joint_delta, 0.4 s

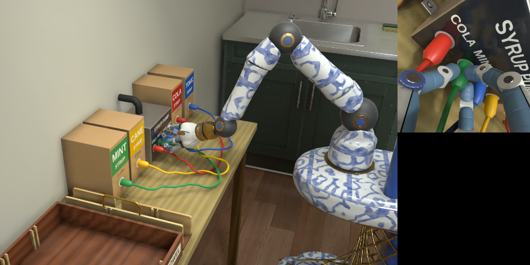R joints -5 42 12 115 38 -46 37, 676 57 58, 86 -18 -47, 5 -90 44, 12, tips 0 -14 146, 8 4 145, -14 13 147. Torso joints 470. Camera 212 1365 838, 23 -85 -47, -96 -27 2

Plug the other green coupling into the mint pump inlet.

R498498500503506500498499t500499500i501500500m499500500
